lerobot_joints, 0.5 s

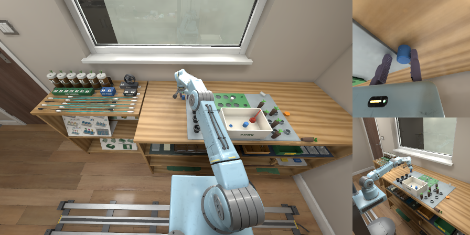R joints -10 76 14 34 -41 76 18, 784 165 25, 12 -4 -99, 33 95 0, 43. Torso joints 496. Base. Camera 16 187 698, 63 2 -78, 3 -100 0
{"j1.pos": -10.2, "j2.pos": 76.3, "j3.pos": 14.1, "j4.pos": 33.9, "j5.pos": -40.7, "j6.pos": 76.5, "j7.pos": 17.8, "grip.pos": 60, "t1.pos": 496.1, "forward.pos": 0.0, "left.pos": 0.0, "turn_left.pos": 0.0}

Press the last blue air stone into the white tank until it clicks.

{"j1.pos": -10.2, "j2.pos": 76.4, "j3.pos": 14.1, "j4.pos": 34.0, "j5.pos": -40.6, "j6.pos": 76.2, "j7.pos": 18.0, "grip.pos": 27, "t1.pos": 496.1, "forward.pos": 0.0, "left.pos": -0.1, "turn_left.pos": 0.0}
